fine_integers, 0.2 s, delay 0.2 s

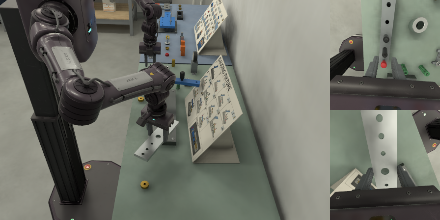R 394 -237 997, 3 6 -100, -88 48 1, 56. L 332 333 966, 0 0 -100, 100 -1 0, 30. Base. Camera 416 -999 1754, 0 77 -64, 100 2 3
39444,-23682,99697,-15735,26515,637,5579,33245,33284,96569,-22275,-22131,-3,2958,0,0,0

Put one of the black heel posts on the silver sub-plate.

40236,-12798,101960,-19045,24166,852,4574,33134,33316,96591,-22277,-22136,-21,2958,13,4,4
